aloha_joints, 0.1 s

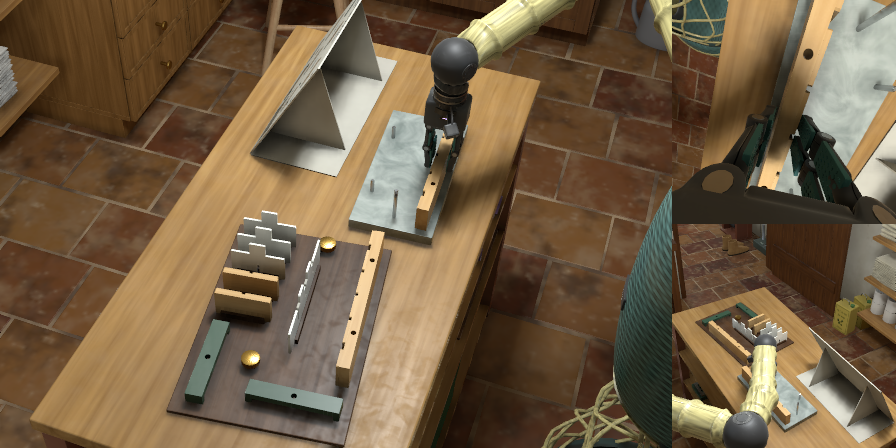R joints 129 65 49 126 99 77 -36, 582 -318 79, 1 -1 -100, 100 2 1, 31. Torso joints 526. Camera 345 1178 1415, 20 -67 -72, -95 -31 2
[2.247, 1.127, 0.864, 2.203, 1.734, 1.347, -0.628, 0.27, 0.526]

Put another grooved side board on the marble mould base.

[2.297, 1.116, 0.889, 2.194, 1.796, 1.393, -0.633, 0.27, 0.526]
